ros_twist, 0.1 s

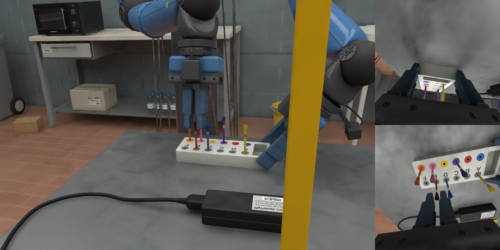R 531 -48 84, 24 -9 -97, 32 95 -1, 13. L 553 89 22, -21 -60 -77, 94 -33 0, 70. Camera 1131 -83 312, -93 3 -36, 5 100 -5

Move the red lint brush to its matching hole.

right_twist: {linear: {x: 0.004, y: 0.001, z: -0.050}, angular: {x: -0.01, y: 0.02, z: 0.00}}
right_gripper: {position: 0.000}
left_twist: {linear: {x: 0.000, y: 0.000, z: 0.000}, angular: {x: 0.00, y: 0.00, z: 0.00}}
left_gripper: {position: 0.056}
